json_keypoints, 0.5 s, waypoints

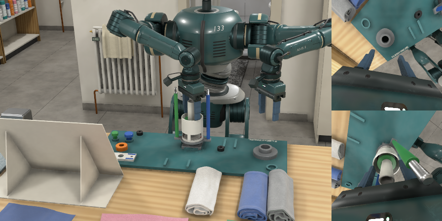R 427 3 146, 0 1 -100, -77 -64 -1, 66. L 440 274 165, 0 0 -100, -78 -63 0, 66. Base. Camera 2061 303 886, -89 -22 -40, -22 98 -4
{"right": {"points": [427.1, 1.4, 265.6, 460.2, 30.5, 145.9, 393.6, -24.6, 145.3]}, "left": {"points": [440.3, 273.6, 285.4, 407.0, 246.8, 165.4, 473.7, 300.4, 165.4]}, "base": [0.0, 0.0, 0.000]}

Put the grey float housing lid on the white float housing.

{"right": {"points": [426.1, 0.7, 310.3, 459.8, 28.9, 190.6, 393.2, -26.1, 190.1]}, "left": {"points": [449.7, 270.5, 242.5, 418.4, 243.5, 122.5, 481.1, 297.2, 122.5]}, "base": [-0.2, 0.1, 0.000]}
